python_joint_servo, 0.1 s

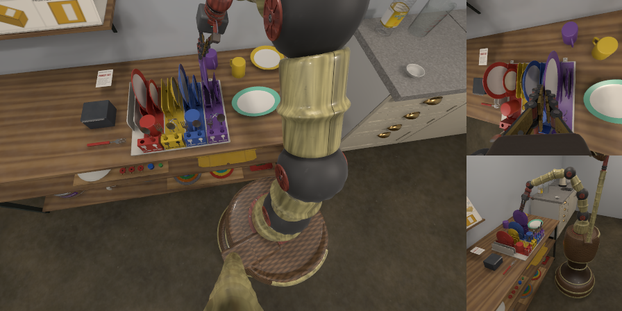R joints 9 10 17 88 22 50 -6, 689 -20 305, 33 23 -92, -19 -93 -31, 3. Torso joints 126. Base. Camera 31 165 834, 36 -18 -92, -44 -90 0
arm.servo_j([0.152, 0.173, 0.295, 1.535, 0.379, 0.867, -0.111])
arm.gripper.move(0.003)
torso.move(0.126)
base.move(0.000, 0.000, 0.000)

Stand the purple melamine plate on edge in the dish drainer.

arm.servo_j([0.156, 0.176, 0.305, 1.539, 0.407, 0.852, -0.134])
arm.gripper.move(0.000)
